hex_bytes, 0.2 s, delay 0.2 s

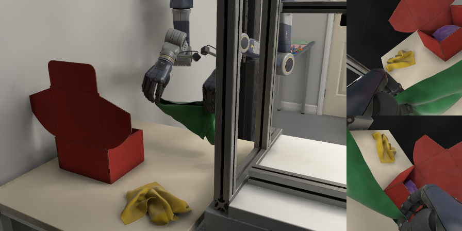R -68 373 1209, -22 97 5, -35 -3 -94, 1, tips 15 42 122, 21 56 124, 4 59 124, -12 55 122, -28 57 109. L 112 375 1103, -9 100 2, 56 3 83, 0, tips 15 -38 126, 22 -52 126, 3 -49 126, -13 -47 121, -28 -49 110. Base. Camera 549, -1 34 94, 100 3 0

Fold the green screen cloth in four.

84673289D7AF7FF811FFF8008008008008008008008008008008008008008008008068D18AB84D816806FFF800800800800800800800800800800800800800800800800800800
